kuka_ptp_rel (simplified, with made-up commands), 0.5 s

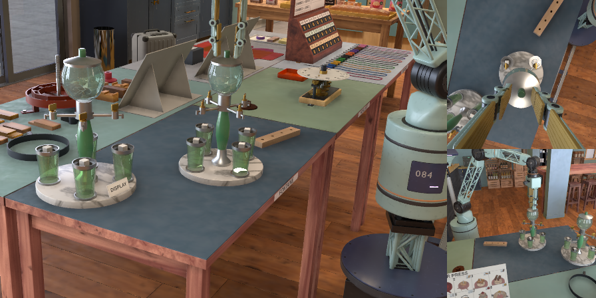R joints 59 31 73 0 77 132, 466 -715 382, 1 0 -100, 19 98 0, 47. Torso joints 18. Camera 2210 -547 738, -93 -9 -36, -11 99 5

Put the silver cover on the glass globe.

PTP_REL {A1 1.75, A2 0.72, A3 -5.13, A4 0.01, A5 4.46, A6 -1.73}
